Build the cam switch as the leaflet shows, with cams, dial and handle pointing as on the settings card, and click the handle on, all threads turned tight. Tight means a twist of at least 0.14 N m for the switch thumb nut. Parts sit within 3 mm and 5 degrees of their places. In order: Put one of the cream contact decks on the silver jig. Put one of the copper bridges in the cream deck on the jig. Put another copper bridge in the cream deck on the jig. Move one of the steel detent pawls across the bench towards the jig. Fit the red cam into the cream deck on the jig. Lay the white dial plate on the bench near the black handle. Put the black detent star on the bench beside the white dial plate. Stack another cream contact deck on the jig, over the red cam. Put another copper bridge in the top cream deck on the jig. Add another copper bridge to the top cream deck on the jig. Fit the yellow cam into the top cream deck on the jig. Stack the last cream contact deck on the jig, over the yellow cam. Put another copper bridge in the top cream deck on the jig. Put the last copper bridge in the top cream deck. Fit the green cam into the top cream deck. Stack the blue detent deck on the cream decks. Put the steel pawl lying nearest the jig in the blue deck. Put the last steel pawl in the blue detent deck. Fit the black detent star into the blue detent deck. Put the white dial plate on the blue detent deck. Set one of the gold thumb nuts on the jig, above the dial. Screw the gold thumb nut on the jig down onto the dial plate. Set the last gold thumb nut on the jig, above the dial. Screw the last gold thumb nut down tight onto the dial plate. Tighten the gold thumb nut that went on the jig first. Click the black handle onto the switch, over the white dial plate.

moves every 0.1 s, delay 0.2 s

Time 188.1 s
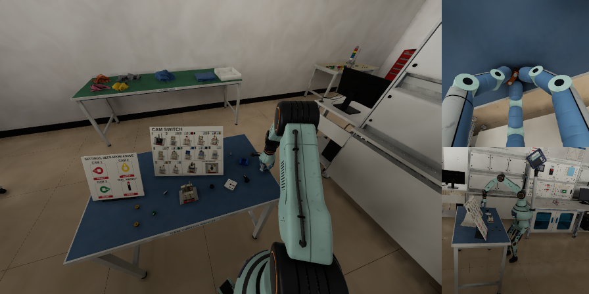C543 R572686397500600500560500580009t500486647i510506646m491506646e556559339

Ri498497499
Ri498496499m501497500
R500498500
R500486500
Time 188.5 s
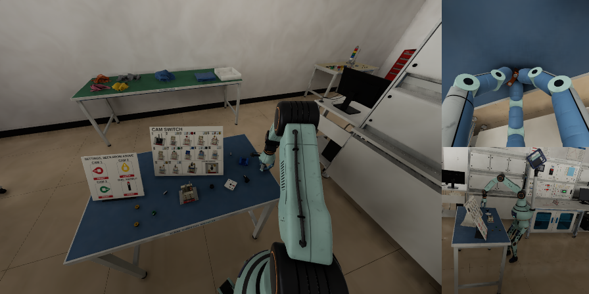C543 R572686397500600500560500580008t500487647i509506646m491507646e556559340

R499471499
R493456497500503500500
R485447494500506500500
R472451489499507500500i499496499m500497499
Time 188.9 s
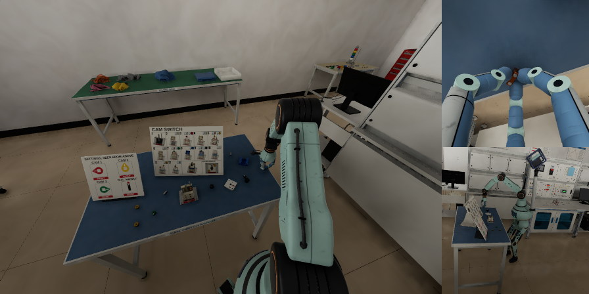C543 R572678396500600500560500580008t500487647i509506647m491506646e555551334

R461460485499507500500
R452471482499508500500
R447482479499509500500
R443490478500509501500
